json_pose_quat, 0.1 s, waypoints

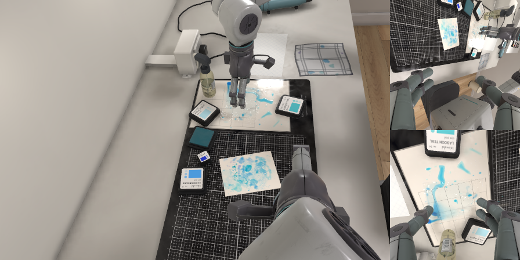R 704 -157 67, 0 1 -100, 12 99 1, 82, tips 0 -50 146, 12 49 147, -12 48 147. L 571 210 250, -6 -61 -79, 8 -79 60, 82, tips 0 50 145, 12 -49 147, -12 -49 147. Camera 623 394 652, 26 -54 -80, -96 -22 -17
{"right": {"position": [0.704, -0.157, 0.067], "rotation": [0.000, -0.058, -0.998, -0.004], "gripper": 0.082, "thumb": [0.000, -0.050, 0.146], "index": [0.012, 0.049, 0.147], "middle": [-0.012, 0.048, 0.147]}, "left": {"position": [0.571, 0.210, 0.250], "rotation": [0.321, 0.946, 0.029, -0.043], "gripper": 0.082, "thumb": [0.000, 0.050, 0.145], "index": [0.012, -0.049, 0.147], "middle": [-0.012, -0.049, 0.147]}}

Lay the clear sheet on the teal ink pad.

{"right": {"position": [0.707, -0.157, 0.040], "rotation": [0.003, -0.057, -0.998, -0.003]}, "left": {"position": [0.571, 0.211, 0.249], "rotation": [0.321, 0.946, 0.030, -0.043], "middle": [-0.012, -0.050, 0.147]}}
